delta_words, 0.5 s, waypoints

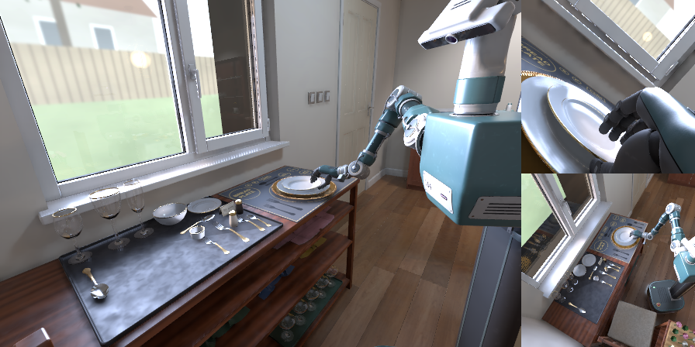R 244 434 1125, -43 81 40, -60 -59 54, 30, tips 15 22 124, 21 67 126, 4 66 125, -13 67 122, -28 68 110. Base. Camera 1245, -2 31 95, 100 7 0

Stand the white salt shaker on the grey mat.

R right 23 up 43 near 20 close 5t500505500i500500500m500500500r500501500l500501500 B500500500
